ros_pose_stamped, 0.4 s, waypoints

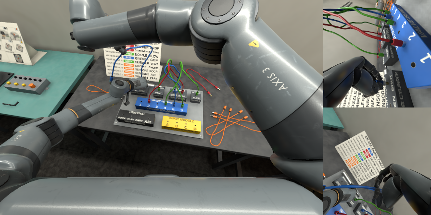R 629 156 382, 2 -35 -94, 100 2 1, 0, tips 17 35 108, 24 51 109, 6 45 63, -14 42 56. L 691 123 94, 66 4 -75, -27 94 -19, 5, tips 17 -34 123, 24 -55 124, 6 -58 124, -13 -50 121. Base. Head 0 57. Camera 117 1 716, 54 0 -84, 0 -100 0
right_pose: {position: {x: 0.6293, y: 0.1559, z: 0.3816}, orientation: {x: 0.691, y: 0.701, z: -0.119, w: 0.129}}
right_gripper: {position: 0.0000}
right_thumb: {thumb_x: 0.0172, thumb_y: 0.0354, thumb_z: 0.1081}
right_index: {index_x: 0.0243, index_y: 0.0510, index_z: 0.1090}
right_middle: {middle_x: 0.0056, middle_y: 0.0448, middle_z: 0.0634}
right_ring: {ring_x: -0.0135, ring_y: 0.0424, ring_z: 0.0562}
left_pose: {position: {x: 0.6906, y: 0.1235, z: 0.0936}, orientation: {x: -0.161, y: 0.922, z: -0.042, w: 0.351}}
left_gripper: {position: 0.0054}
left_thumb: {thumb_x: 0.0172, thumb_y: -0.0343, thumb_z: 0.1229}
left_index: {index_x: 0.0242, index_y: -0.0547, index_z: 0.1244}
left_middle: {middle_x: 0.0056, middle_y: -0.0577, middle_z: 0.1243}
left_ring: {ring_x: -0.0129, ring_y: -0.0505, ring_z: 0.1206}
base: {forward: 0.0000, left: 0.0000, turn_left: 0.000}
head: {pan: -0.001, tilt: 0.999}

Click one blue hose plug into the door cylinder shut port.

right_pose: {position: {x: 0.6316, y: 0.1557, z: 0.3805}, orientation: {x: 0.691, y: 0.701, z: -0.120, w: 0.128}}
right_gripper: {position: 0.0003}
right_thumb: {thumb_x: 0.0184, thumb_y: 0.0430, thumb_z: 0.1045}
right_index: {index_x: 0.0243, index_y: 0.0445, index_z: 0.1050}
right_middle: {middle_x: 0.0056, middle_y: 0.0448, middle_z: 0.0633}
right_ring: {ring_x: -0.0134, ring_y: 0.0423, ring_z: 0.0564}
left_pose: {position: {x: 0.6918, y: 0.1226, z: 0.0884}, orientation: {x: -0.160, y: 0.922, z: -0.043, w: 0.351}}
left_gripper: {position: 0.0000}
left_thumb: {thumb_x: 0.0234, thumb_y: -0.0680, thumb_z: 0.1071}
left_index: {index_x: 0.0232, index_y: -0.0358, index_z: 0.1155}
left_middle: {middle_x: 0.0056, middle_y: -0.0408, middle_z: 0.1147}
left_ring: {ring_x: -0.0126, ring_y: -0.0504, ring_z: 0.1206}
